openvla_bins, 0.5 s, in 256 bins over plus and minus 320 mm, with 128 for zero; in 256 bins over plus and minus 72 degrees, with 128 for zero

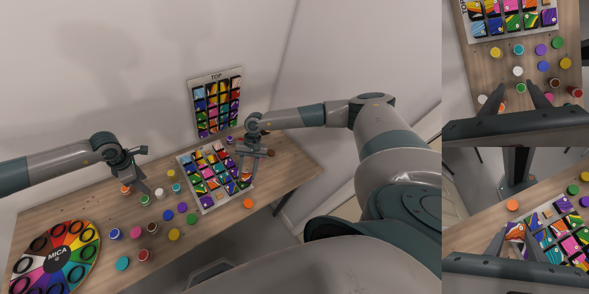R 117 132 785, -6 88 48, -99 -12 10, 49. L -314 153 706, 9 60 80, 47 68 -56, 62. Base. Camera 1584, 0 -64 -77

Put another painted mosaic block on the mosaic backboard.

96 142 117 128 168 176 78 128 128 128 128 128 128 124 128 128 128
